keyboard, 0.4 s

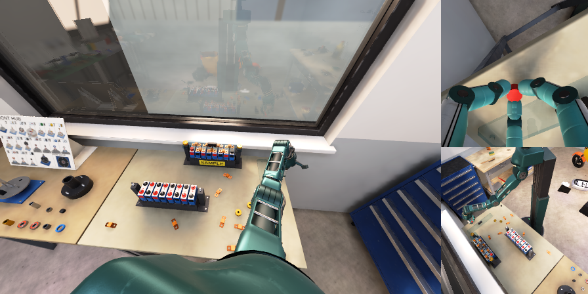R 331 692 473, 0 100 0, -91 0 -42, 14, tips 0 -14 152, 12 7 152, -15 8 152. Base. Head 34 46. Camera 1571, 0 72 70, 100 0 0

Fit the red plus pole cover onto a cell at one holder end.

> r31 x13
